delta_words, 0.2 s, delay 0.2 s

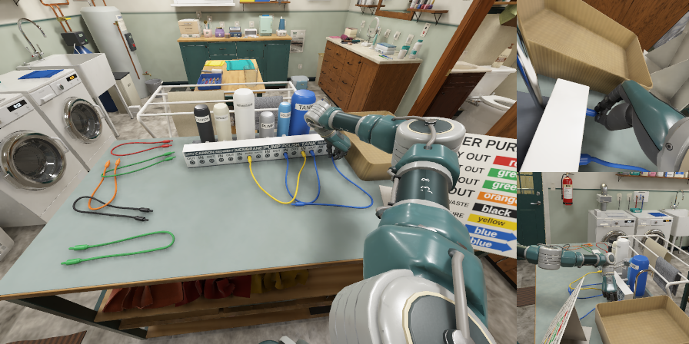R 307 483 615, 2 99 15, 99 1 -16, 1, tips 15 36 125, 24 51 126, 6 53 127, -10 42 56, -22 41 51. Base. Head -36 43. Camera 1381, 0 68 73, 100 0 0

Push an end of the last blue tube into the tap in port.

R left 3 down 1 away 8 cw 4 close 1t505540480i494480491m498479488r500500500l501499501 B500500499 E500500
